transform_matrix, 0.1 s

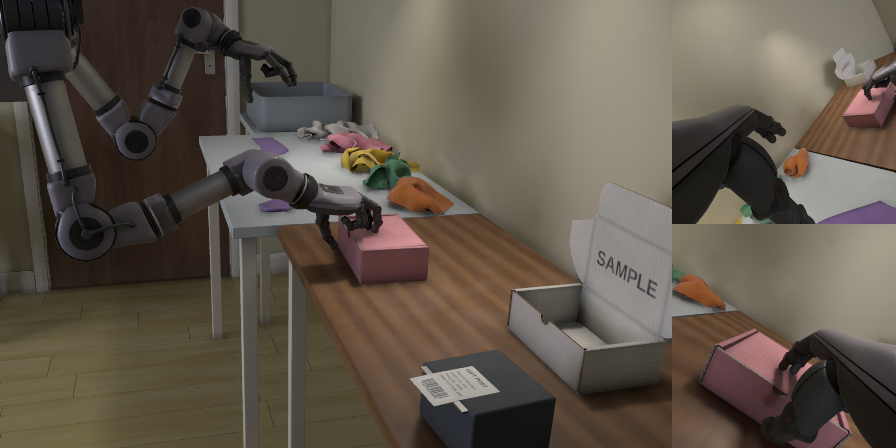R 557 -318 63, 38 10 -92, 92 -9 38, 65, tips 15 8 124, 24 85 125, 5 91 125, -11 40 66, -27 38 59. L 538 142 274, 30 -27 -91, -68 61 -41, 96, tips 15 12 123, 26 -105 124, 5 -107 125, -11 -40 66, -27 -37 59. Base. Camera 48 -1451 508, 37 87 -32, 92 -38 3
right matrix: 0.041 0.922 0.384 0.557 0.991 -0.087 0.103 -0.318 0.129 0.376 -0.918 0.063; gripper: 0.065; thumb: 0.015 0.008 0.124; index: 0.024 0.085 0.125; middle: 0.005 0.091 0.125; ring: -0.011 0.040 0.066; little: -0.027 0.038 0.059
left matrix: -0.672 -0.677 0.301 0.538 -0.741 0.614 -0.272 0.142 0.000 -0.406 -0.914 0.274; gripper: 0.096; thumb: 0.015 0.012 0.123; index: 0.026 -0.105 0.124; middle: 0.005 -0.107 0.125; ring: -0.011 -0.040 0.066; little: -0.027 -0.037 0.059
base: 0.000 0.000 0.000

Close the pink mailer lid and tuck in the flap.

right matrix: 0.042 0.924 0.380 0.557 0.991 -0.088 0.105 -0.318 0.130 0.372 -0.919 0.061; gripper: 0.062; thumb: 0.015 0.008 0.125; middle: 0.005 0.086 0.126; ring: -0.012 0.040 0.065; little: -0.027 0.038 0.060
left middle: 0.005 -0.107 0.126; ring: -0.012 -0.040 0.065; little: -0.027 -0.038 0.059
